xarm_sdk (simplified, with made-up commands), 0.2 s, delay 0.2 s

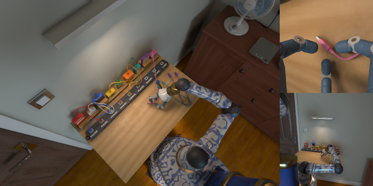R 456 -105 26, 36 49 -79, -48 -63 -61, 31, tips 0 -23 133, 21 12 133, -20 11 133. Base. Camera 271 229 1052, 26 -29 -92, -73 -68 0
arm.set_servo_cartesian([456.0, -104.5, 25.8, -142.3, 0.4, -36.8])
arm.set_gripper_position(186)
arm.move_thumb(0.0, -23.4, 132.7)
arm.move_index(21.1, 12.2, 132.7)
arm.move_middle(-19.9, 11.4, 132.9)
base.move(0.0, 0.0, 0.0)

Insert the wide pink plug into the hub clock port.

arm.set_servo_cartesian([456.5, -104.4, 11.6, -142.2, 0.3, -36.9])
arm.set_gripper_position(112)
arm.move_thumb(0.0, -18.9, 132.8)
arm.move_index(14.1, 8.7, 132.8)
arm.move_middle(-12.4, 6.9, 133.0)
base.move(0.0, 0.1, 0.0)
